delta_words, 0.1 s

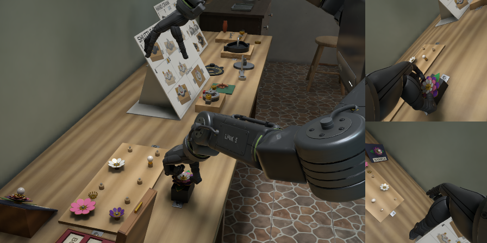R -40 312 1012, 0 100 0, -99 0 15, 81, tips 13 -10 103, 18 89 104, 3 90 105, -11 90 102, -24 88 86. L 6 537 775, 4 100 8, 78 2 -63, 23, tips 13 -15 90, 14 -63 91, 5 -37 61, -8 -34 54, -18 -33 49. Base. Camera 582, 0 45 89, 100 -1 0

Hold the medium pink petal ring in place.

R right 0 L left 1 up 5 close 3t500498500i500502500m500500498r500499498l500500498 B500500500
